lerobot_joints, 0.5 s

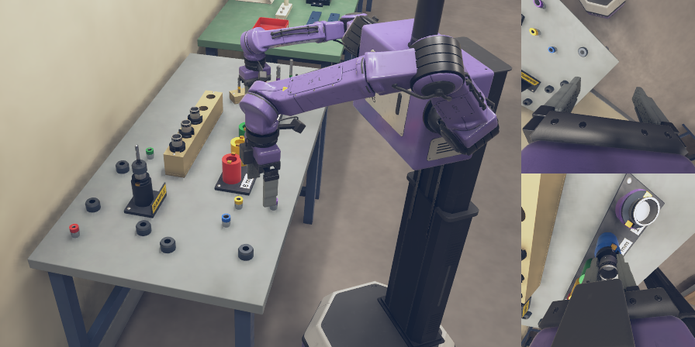R joints 122 123 53 119 -74 -109 118, 295 -524 133, 0 0 -100, -99 -13 0, 32. L joints 144 20 32 97 -16 -76 58, 514 156 321, 0 0 -100, 0 100 0, 94. Torso joints 827. Base. Camera 869 1127 1125, -27 -75 -60, -94 33 1
{"right_j1.pos": 121.6, "right_j2.pos": 123.4, "right_j3.pos": 53.0, "right_j4.pos": 118.6, "right_j5.pos": -74.1, "right_j6.pos": -109.1, "right_j7.pos": 118.4, "right_grip.pos": 34, "left_j1.pos": 144.1, "left_j2.pos": 19.8, "left_j3.pos": 32.5, "left_j4.pos": 96.6, "left_j5.pos": -16.0, "left_j6.pos": -75.8, "left_j7.pos": 58.2, "left_grip.pos": 100, "t1.pos": 827.5, "forward.pos": 0.0, "left.pos": 0.0, "turn_left.pos": 0.0}

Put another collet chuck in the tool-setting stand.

{"right_j1.pos": 121.8, "right_j2.pos": 123.4, "right_j3.pos": 51.1, "right_j4.pos": 118.1, "right_j5.pos": -75.9, "right_j6.pos": -107.1, "right_j7.pos": 117.5, "right_grip.pos": 1, "left_j1.pos": 144.2, "left_j2.pos": 19.9, "left_j3.pos": 32.4, "left_j4.pos": 96.8, "left_j5.pos": -16.1, "left_j6.pos": -75.8, "left_j7.pos": 58.2, "left_grip.pos": 100, "t1.pos": 827.6, "forward.pos": 0.0, "left.pos": 0.0, "turn_left.pos": 0.0}
